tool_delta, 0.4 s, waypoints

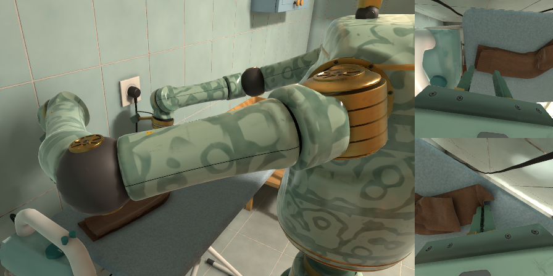R -151 522 881, -16 98 -9, -18 6 98, 4. L -259 441 577, 5 100 8, 70 -9 71, 42. Base. Camera 1416, 1 44 90, 100 -3 0

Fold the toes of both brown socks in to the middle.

R504483478500499501502 L501500500 B500500500
